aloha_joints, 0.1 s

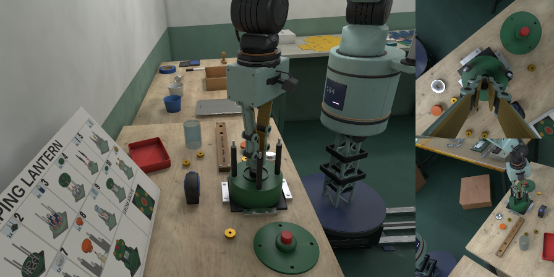R joints -32 47 91 0 42 -84, 755 448 113, 0 0 -100, 90 44 0, 14. Torso joints 233. Base. Camera 1049 998 525, -26 -83 -49, -94 33 -6
[-0.553, 0.818, 1.595, 0.001, 0.729, -1.472, 0.08, 0.233, 0.000, 0.000, 0.000]

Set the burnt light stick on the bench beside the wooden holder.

[-0.553, 0.792, 1.585, 0.000, 0.765, -1.472, 0.05, 0.233, 0.000, 0.000, 0.000]
